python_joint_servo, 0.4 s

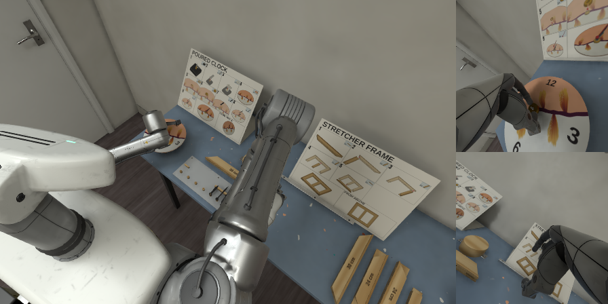R joints 101 17 -146 144 -159 114 -2, 457 -230 192, 52 -9 -85, 84 -11 53, 41, tips 12 11 130, 16 90 132, 6 47 80, -11 44 72. L joints 18 36 -34 104 3 -95 86, 595 354 51, -1 0 -100, -66 -75 0, 8, tips 17 -35 122, 18 -70 123, 7 -48 70, -11 -46 62. Torso joints 871. Base. Camera 65 -276 1004, 50 27 -82, 47 -88 -1
right.servo_j([1.764, 0.303, -2.555, 2.513, -2.774, 1.992, -0.039])
right.gripper.move(0.041)
right.move_thumb(0.012, 0.011, 0.130)
right.move_index(0.016, 0.090, 0.132)
right.move_middle(0.006, 0.047, 0.080)
right.move_ring(-0.011, 0.044, 0.072)
left.servo_j([0.317, 0.637, -0.600, 1.818, 0.059, -1.658, 1.503])
left.gripper.move(0.008)
left.move_thumb(0.017, -0.035, 0.122)
left.move_index(0.018, -0.070, 0.123)
left.move_middle(0.007, -0.048, 0.070)
left.move_ring(-0.011, -0.046, 0.062)
torso.move(0.871)
base.move(0.000, 0.000, 0.000)

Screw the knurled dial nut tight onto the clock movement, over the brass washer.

right.servo_j([1.765, 0.304, -2.555, 2.511, -2.774, 1.989, -0.040])
right.move_index(0.017, 0.090, 0.131)
left.servo_j([0.315, 0.632, -0.604, 1.803, 0.053, -1.643, 1.506])
left.gripper.move(0.000)
left.move_thumb(0.017, -0.038, 0.121)
left.move_index(0.018, -0.066, 0.122)
left.move_ring(-0.011, -0.045, 0.062)
